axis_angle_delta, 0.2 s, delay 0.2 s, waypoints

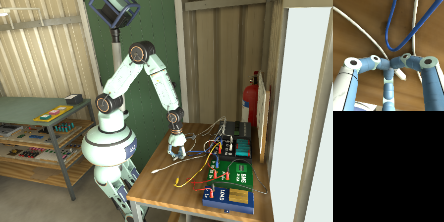R 387 -47 2, -1 0 -100, -15 -99 0, 0, tips 0 -5 133, 10 6 133, -6 3 134. Base. Camera 714 -1019 711, -33 86 -39, 94 32 -9

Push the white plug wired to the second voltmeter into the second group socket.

position: 0.0 0.0 2.9; thumb: 0.0 0.6 -0.4; index: -0.7 -0.4 -0.5; middle: 1.0 -0.6 -0.7
base: 0.0 0.1 0.0
